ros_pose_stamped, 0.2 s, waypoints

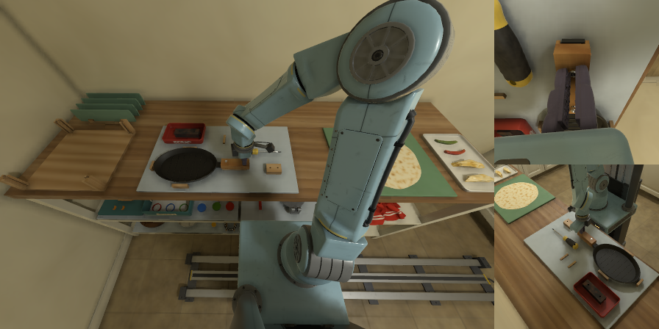R 373 200 70, 0 1 -100, -98 -20 0, 7. Camera 11 185 590, 55 0 -83, 1 -100 0
pose: {position: {x: 0.3726, y: 0.2003, z: 0.0705}, orientation: {x: -0.775, y: 0.632, z: 0.003, w: 0.004}}
gripper: {position: 0.0072}

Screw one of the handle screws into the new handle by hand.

pose: {position: {x: 0.3726, y: 0.2023, z: 0.0700}, orientation: {x: -0.600, y: 0.800, z: 0.002, w: 0.002}}
gripper: {position: 0.0000}
